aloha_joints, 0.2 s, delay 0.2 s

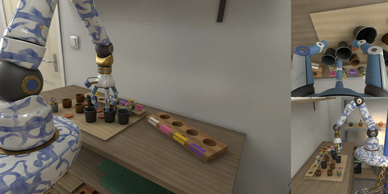R joints -6 19 1 126 -1 36 -46, 415 39 108, -1 -1 -100, 60 80 -1, 71, tips 0 -43 147, 38 22 147, -38 21 147. Torso joints 594. Base. Camera -167 -523 435, 81 49 -33, 53 -84 5
[-0.102, 0.326, 0.013, 2.198, -0.019, 0.624, -0.796, 0.50, 0.000, -0.043, 0.147, 0.038, 0.022, 0.147, -0.038, 0.021, 0.147, 0.594, 0.000, 0.000, 0.000]

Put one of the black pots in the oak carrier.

[-0.151, 0.416, -0.027, 2.078, 0.010, 0.653, -0.598, 0.50, 0.000, -0.044, 0.147, 0.038, 0.021, 0.147, -0.038, 0.021, 0.147, 0.594, 0.000, 0.000, 0.000]
